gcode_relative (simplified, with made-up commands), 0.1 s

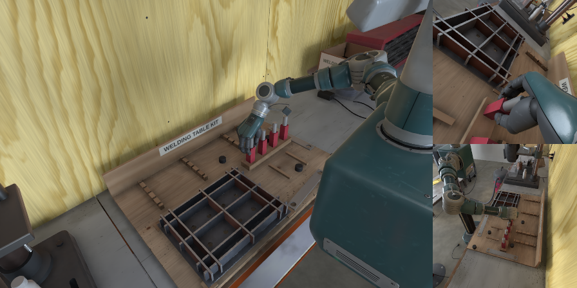R 516 -248 97, 0 0 -100, 5 100 0, 19, tips 15 28 124, 23 63 126, 5 62 126, -10 40 59, -21 40 53. Base. Camera 25 371 749, 58 -53 -62, -70 -71 -6

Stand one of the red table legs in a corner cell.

G91 G1 X0.0 Y0.0 Z0.0 A0.0 B0.0 C0.0 S4.7
